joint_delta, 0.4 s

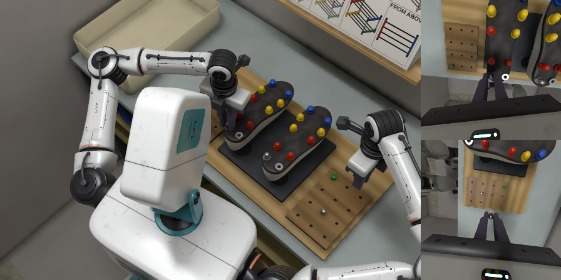R joints 122 58 -101 104 111 -101 -29, 420 -288 217, 0 0 -100, 97 -24 0, 15. L joints 106 30 -88 101 106 -98 -107, 427 104 183, 0 0 -100, 1 -100 0, 16. Torso joints 293. Base. Camera -190 -328 1344, 40 33 -85, 52 -85 -8

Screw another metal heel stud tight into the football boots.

R505496504494505492499485 L472499537502480476065485 B500500500
